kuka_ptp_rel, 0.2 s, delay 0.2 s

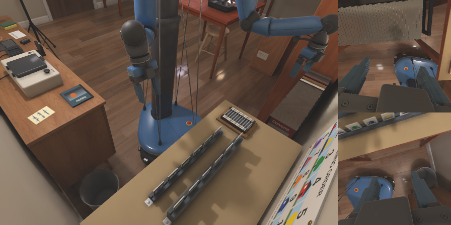R joints 33 -8 131 15 -107 -38, 384 -349 230, 34 7 -94, 19 -98 0, 62. L joints 19 21 91 0 -112 -19, 529 365 206, 0 0 -100, 0 -100 0, 94. Torso joints 803. Base. Camera 887 -590 739, -57 38 -73, 50 86 5

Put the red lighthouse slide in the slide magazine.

R: PTP_REL {A1 -0.10, A2 -0.04, A3 0.07, A4 -0.05, A5 0.00, A6 0.07}
L: PTP_REL {A1 0.06, A2 0.02, A3 -0.06, A4 0.03, A5 0.03, A6 -0.05}
SET_base({forward 23.5, left -26.1, turn_left 4.25})
